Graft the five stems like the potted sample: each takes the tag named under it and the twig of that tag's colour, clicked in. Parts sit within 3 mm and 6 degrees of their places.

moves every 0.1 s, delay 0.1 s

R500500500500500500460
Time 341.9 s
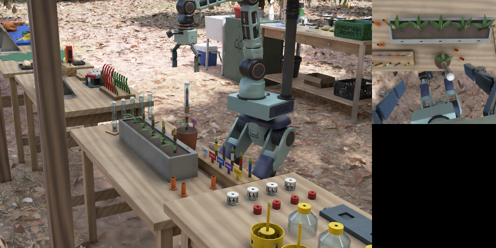C518 R502608782500600500432500574138e575527829

R503505491500500500460
R508514476500500500460
R511522465500500500460
R512526460500500500460
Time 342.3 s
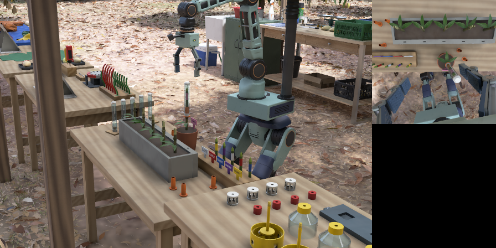C518 R504612775500600500432500574114e574527828

R513529459500500500460
R514530459500500500460
R513530460499500500462
R513531460
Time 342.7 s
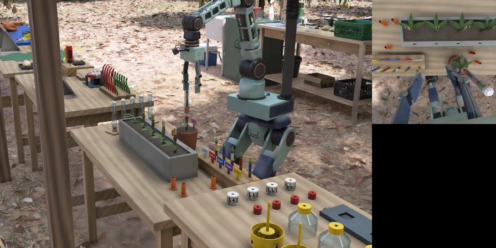C518 R510624757501600501433500574056e567529821

R513531461
R513531461
R512531461
R512532461
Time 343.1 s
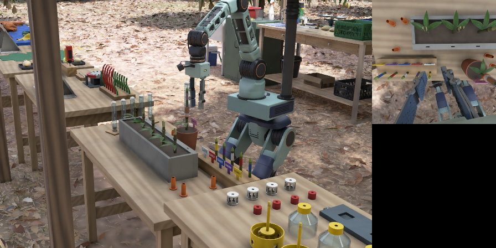C518 R515638740501600501433500574040e560534810

R512533462
R512534461
R512533462
R513533463
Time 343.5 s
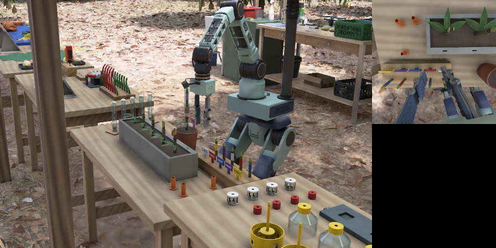C518 R520653723501600501433500574040e554542796

R512534463
R512535463
R511536464
R511536464
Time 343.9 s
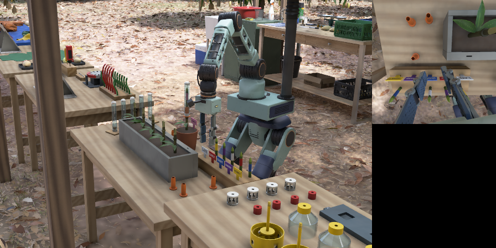C518 R526668707501600501433500574040e551554782

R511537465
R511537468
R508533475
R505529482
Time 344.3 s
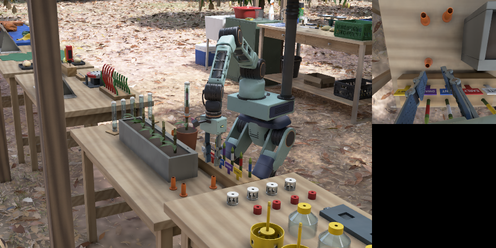C518 R531684693501600501433500574040e551569768

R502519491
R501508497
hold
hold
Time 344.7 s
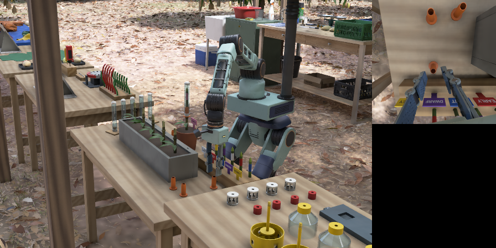C518 R532691689500600500433500574040e551577763

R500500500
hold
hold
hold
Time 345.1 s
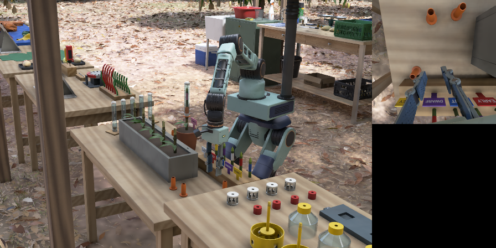C518 R532691689500600500433500574040e551576763

hold
R507498492500505500500
R515495484500511500500
R520495480500514500500
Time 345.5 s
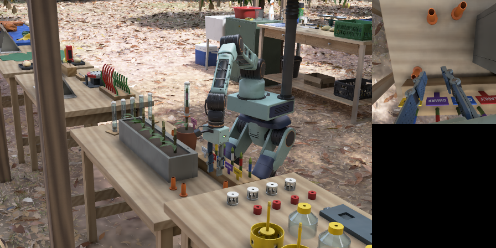C518 R533690687501600500437501577040e552577763

R519496480500514500500
R515502483500511500500
R511509487500508500500
R506518493
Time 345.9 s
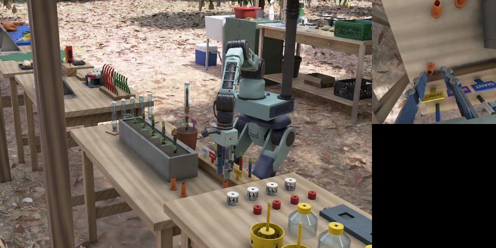C518 R541690679501600500452500588040e558582758

R502524498
R499524500
R499518500
R500510500
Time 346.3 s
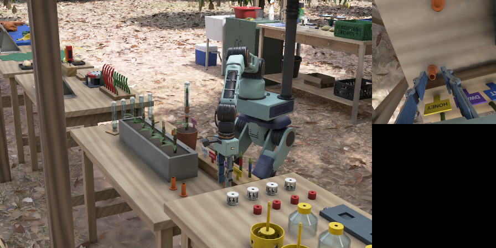C518 R542699678501600500454500589040e558588755

hold
hold
hold
R502501498
R503501497
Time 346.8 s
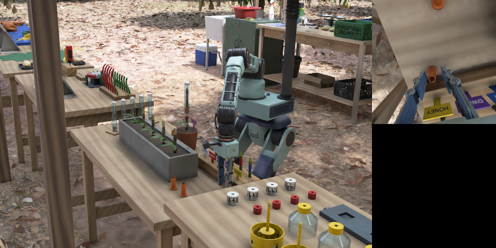C518 R542701678501600500454500589040e558590754

R503500498
hold
hold
hold
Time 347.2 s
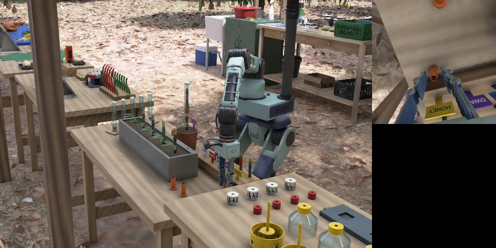C518 R543701678501600500454500589040e559590754

R500500500500500500476
hold
hold
hold
hold
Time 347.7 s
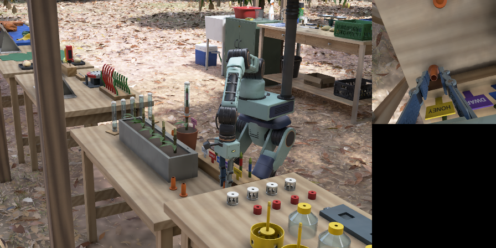C518 R543701678501600500454500589021e559590754

hold
R500499500
R500494500
R498487501
R490473508
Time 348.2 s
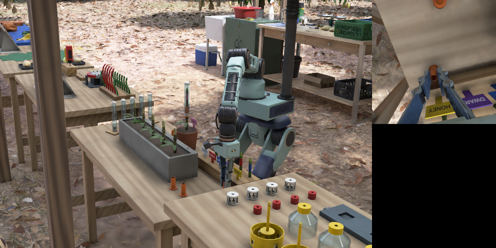C518 R543700677500600500454500589018e559590754

R483464515
R487474512
R496491504
R500500500
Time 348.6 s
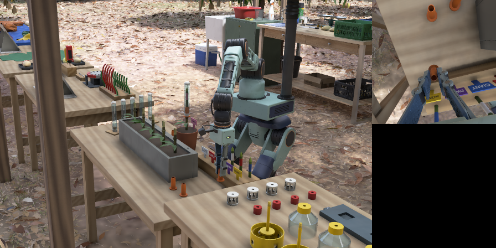C518 R538688682500600499454501589018e557580759

hold
R498498502
R492488507
R484475514
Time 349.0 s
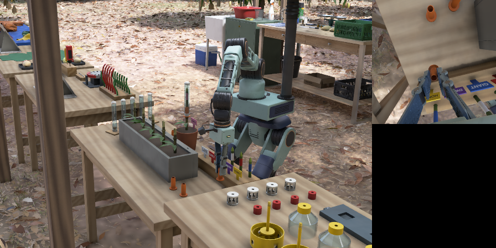C518 R538687682501600500454500589018e557579759

R477467520e488475519
R474466522e487475522
R472466524e488476522
R473467524
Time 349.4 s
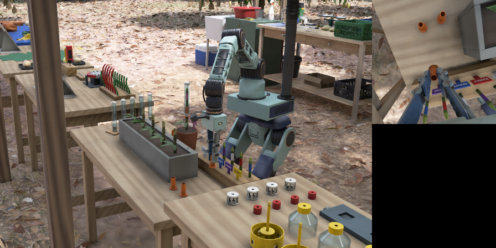C518 R528675690500600500454500589018e552569767

R472469525
R471470526
R470471526
R470471526501500500500
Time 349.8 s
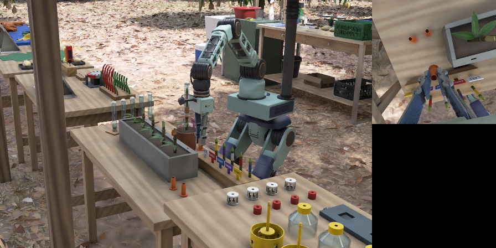C518 R516661701501600499454501589018e549560777

R469473527
R468474528
R468478528
R470482526
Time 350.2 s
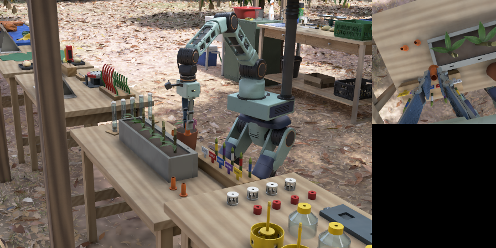C518 R503649712501600500454500589018e545554785

R476494521
R482503516
R491505508501500500500
R497502502
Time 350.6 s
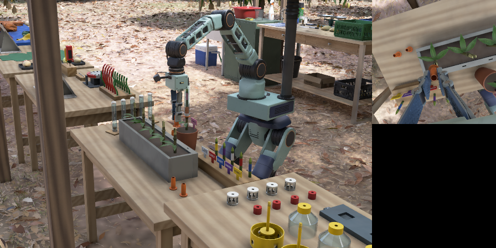C518 R492645722501600500453500589018e542552790

hold
hold
hold
R500503500
R500506500
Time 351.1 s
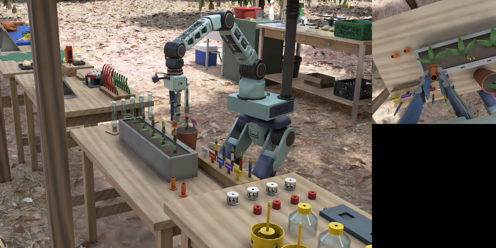C518 R491646723501600501454500589018e541553790

R500511500
R500514500499500501500
R500519500
R500522500
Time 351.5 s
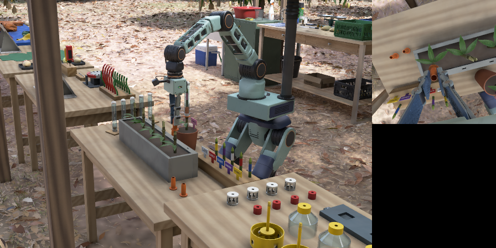C518 R491650722500600500454500589018e541553790

R500519500
R500513500
R500506500500500500500
hold
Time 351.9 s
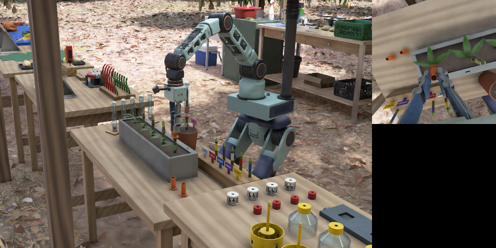C518 R491658723500600500454500589018e540555788

hold
R500501500500500500522
hold
hold
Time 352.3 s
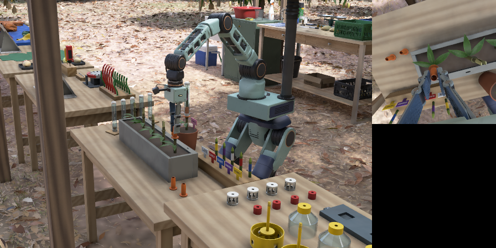C518 R491658722500600500454500589022e540555788

hold
hold
hold
R500491500
R500476500
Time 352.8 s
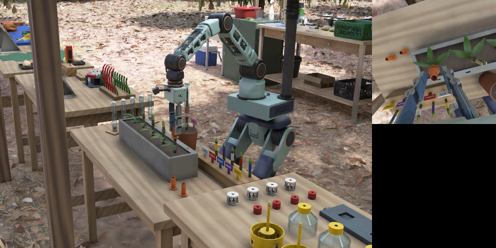C518 R491659723500600500454500589040e540556788

R502467493500499501500
R504467481499497502500
R506484468498495503500
R508508459498494503500
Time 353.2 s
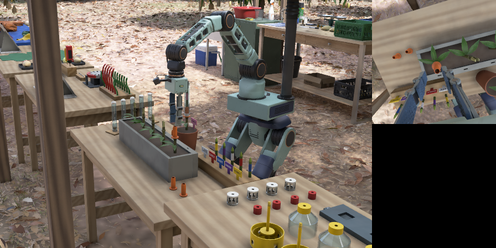C518 R492646719498600499452500588040e542553789

R509527456498495504500
R508536458498495504500
R507537461497494504500
R507539462496494504500
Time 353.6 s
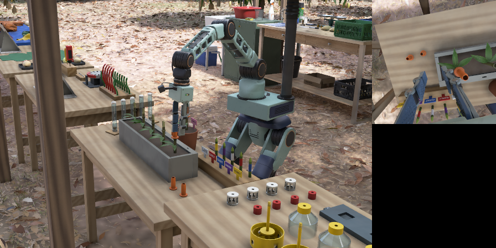C518 R495655701494600497445499583040e543563778

R507540464496495504500
R507542464497495504500
R506542466497495503500
R506542467496495503500
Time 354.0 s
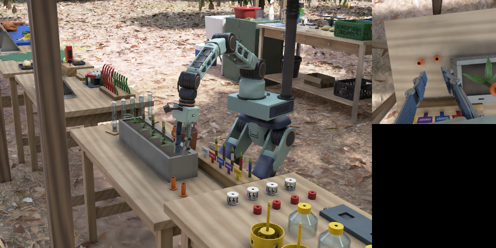C518 R498672685489599492438499579040e543577767

R505538473496495503500
R504533479497496503500
R501522487
R500509494
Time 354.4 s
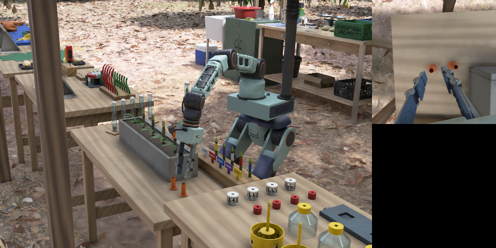C518 R501688673486598487433500574040e545593759

hold
hold
R500512500
R499524499
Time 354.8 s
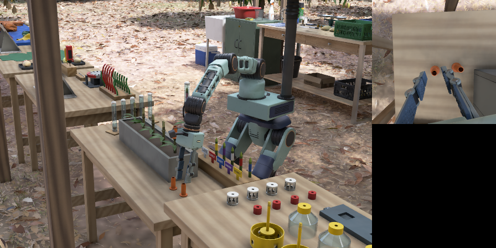C518 R501691672485598486433500574040e545596758

R499526499
R500518499
R500509500
hold
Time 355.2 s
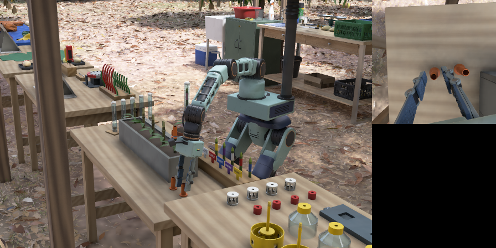C518 R501700672485598487433500574040e545602757

hold
R500500500
R500500500500499500475
hold
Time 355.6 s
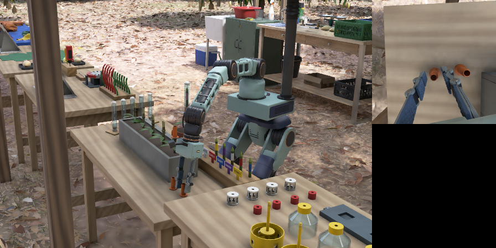C518 R501701672485598486433500574040e545603757

R500500500500500500500
hold
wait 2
R500499500
R500494500
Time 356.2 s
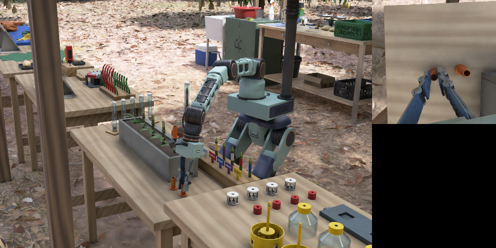C518 R501701672485598486432500574018e545603757

R500486501
R498471506
R497462511
R497471509
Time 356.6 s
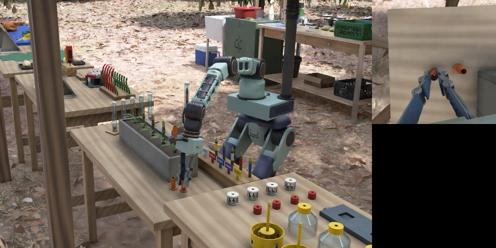C518 R501695673485598486432500574018e545597758

hold
hold
hold
R498483506
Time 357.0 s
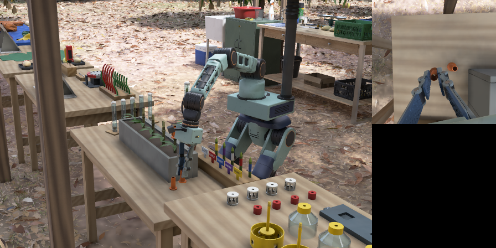C518 R500687675485598486432500574018e544590760

R496466513e496470515
R494455520
R493457524
R492458527
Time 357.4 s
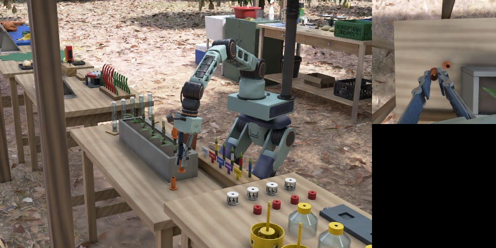C518 R498675680485598486432500574018e543579766

R491459530
R490462533
R490465535
R489467537
